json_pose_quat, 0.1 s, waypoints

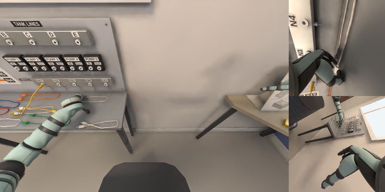R 343 -444 1155, 45 -12 -88, 26 97 0, 60, tips 13 -11 103, 13 89 104, 5 36 63. L 522 447 863, 13 60 -79, -98 -3 -19, 11, tips 13 -23 90, 15 -56 92, 5 -36 62. Base. Head 0 43. Camera 131 -1 1380, 65 0 -76, 0 -100 0
{"right": {"position": [0.343, -0.444, 1.155], "rotation": [0.238, 0.127, 0.962, -0.031], "gripper": 0.060, "thumb": [0.013, -0.011, 0.103], "index": [0.013, 0.089, 0.104], "middle": [0.005, 0.036, 0.063]}, "left": {"position": [0.522, 0.447, 0.863], "rotation": [0.281, -0.699, 0.638, 0.161], "gripper": 0.011, "thumb": [0.013, -0.023, 0.090], "index": [0.015, -0.056, 0.092], "middle": [0.005, -0.036, 0.062]}, "base": [0.000, 0.000, 0.000], "head": [0.000, 0.749]}

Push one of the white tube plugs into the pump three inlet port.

{"right": {"position": [0.344, -0.443, 1.155], "rotation": [0.240, 0.127, 0.962, -0.032], "gripper": 0.061, "thumb": [0.013, -0.010, 0.103], "index": [0.014, 0.089, 0.104]}, "left": {"position": [0.523, 0.447, 0.860], "rotation": [0.280, -0.693, 0.644, 0.164], "thumb": [0.015, -0.022, 0.091], "index": [0.014, -0.056, 0.092], "middle": [0.005, -0.037, 0.062]}, "base": [0.000, -0.001, 0.000], "head": [0.002, 0.746]}
